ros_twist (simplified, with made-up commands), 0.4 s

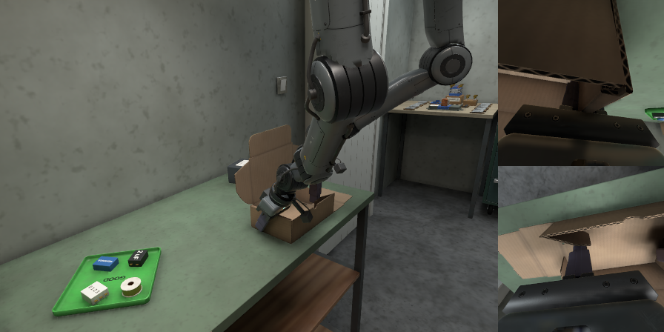R 264 -138 56, 5 0 -100, 1 100 0, 0. L 330 42 24, 54 0 -84, 1 100 0, 13. Base. Camera -206 640 483, 66 -68 -32, -73 -68 -6

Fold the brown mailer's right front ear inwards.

right_twist: {linear: {x: 0.071, y: -0.125, z: 0.111}, angular: {x: -0.01, y: 0.05, z: 0.00}}
right_gripper: {position: 0.004}
left_twist: {linear: {x: 0.000, y: 0.000, z: 0.000}, angular: {x: 0.00, y: 0.00, z: 0.00}}
left_gripper: {position: 0.010}
cmd_vel: {linear: {x: 0.000, y: 0.000}, angular: {z: 0.000}}
